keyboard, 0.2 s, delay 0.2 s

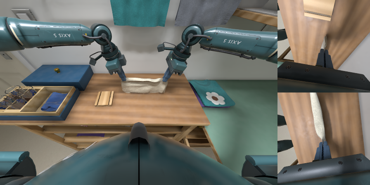R 135 306 370, -26 97 3, 0 -3 100, 2. L -77 305 375, 26 96 4, 0 -4 100, 2. Base. Head 0 48. Camera 427, 0 74 67, 100 0 0

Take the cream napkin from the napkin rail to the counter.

R> f10 s11 i2 x2 L> f9 s10 i2 x2
